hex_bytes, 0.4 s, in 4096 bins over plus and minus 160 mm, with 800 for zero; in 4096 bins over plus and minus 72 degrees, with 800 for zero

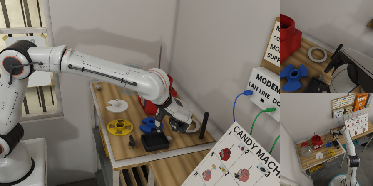R 143 615 774, -14 97 18, 94 8 32, 25, tips 21 34 176, 22 99 178, 9 62 105, -14 57 94, -30 56 85. Base. Camera 701, 3 51 86, 100 -5 0

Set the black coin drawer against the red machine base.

6E88947FC82784482DD1C800800800800800800800800800800800800800800800800800800
